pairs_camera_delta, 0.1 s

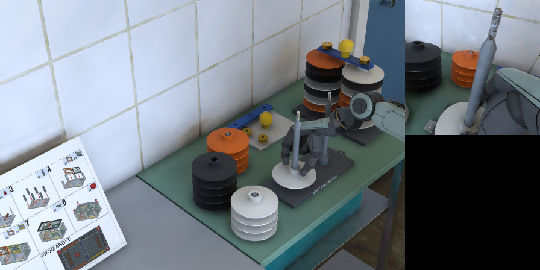R 251 80 1808, -30 90 32, -65 -44 63, 27, tips 19 24 149, 19 88 150, 8 53 84, -14 48 76. Base. Camera 1213, -3 -81 -59

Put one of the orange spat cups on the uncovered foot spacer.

position x=+0 y=-28 z=-19 rotation rx=+0.2 ry=-0.3 rz=-0.4 grip=-2 thumb thumb_x=+0 thumb_y=+2 thumb_z=+0 index index_x=+0 index_y=+0 index_z=+0 middle middle_x=+0 middle_y=+0 middle_z=+4 ring ring_x=+0 ring_y=+0 ring_z=+3 | base forward=+0 left=+0 turn_left=+0.0
